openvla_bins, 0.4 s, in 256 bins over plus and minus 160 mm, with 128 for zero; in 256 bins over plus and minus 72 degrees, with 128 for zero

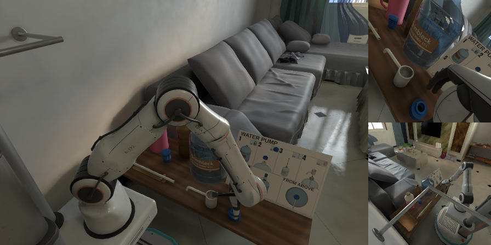R 226 367 977, 4 84 54, 15 -54 83, 86, tips 22 13 177, 33 120 178, 9 120 178, -14 57 94, -30 56 85. Camera 1415, -5 -84 -54

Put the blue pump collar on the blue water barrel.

129 132 132 128 128 128 144 128 132 128 128 124 128 128 124 128 128 128 128 128 128 128
